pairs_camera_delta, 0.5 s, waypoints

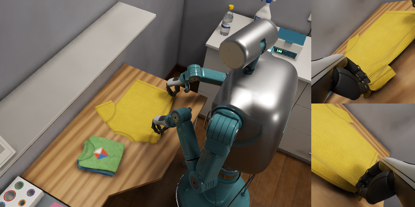R 97 -52 1675, 1 66 75, -88 -35 32, 0, tips 12 44 122, 22 51 124, 3 56 125. L 28 135 1471, 1 66 75, 88 35 -32, 0, tips 13 -46 121, 22 -54 125, 3 -54 125. Base. Camera 1272, 4 -64 -76

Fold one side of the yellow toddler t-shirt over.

R: position x=-9 y=-12 z=-7 rotation rx=-2.2 ry=+2.9 rz=-2.6 thumb thumb_x=+7 thumb_y=+25 thumb_z=-13 index index_x=-2 index_y=-17 index_z=-8 middle middle_x=+1 middle_y=-11 middle_z=-5 | L: position x=-35 y=-36 z=-13 rotation rx=-2.5 ry=+2.9 rz=-2.6 thumb thumb_x=+6 thumb_y=-26 thumb_z=-14 index index_x=-2 index_y=+20 index_z=-10 middle middle_x=+2 middle_y=+11 middle_z=-6 | base forward=+0 left=+0 turn_left=+0.0
